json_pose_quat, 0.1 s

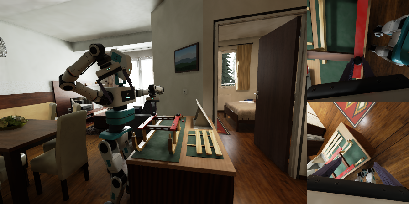R 408 -435 445, 26 32 -91, -60 -69 -42, 128. L 316 156 198, 0 0 -100, -92 -38 0, 30. Base. Camera 900 -1072 504, -42 90 -14, 91 42 -5
{"right": {"position": [0.408, -0.435, 0.445], "rotation": [0.201, -0.916, 0.340, -0.069], "gripper": 0.128}, "left": {"position": [0.316, 0.156, 0.198], "rotation": [0.001, 0.831, -0.556, 0.000], "gripper": 0.030}, "base": [0.000, 0.000, 0.000]}

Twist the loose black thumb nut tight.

{"right": {"position": [0.407, -0.435, 0.445]}, "left": {"position": [0.316, 0.156, 0.200], "rotation": [0.001, 0.832, -0.555, 0.000], "gripper": 0.041}}
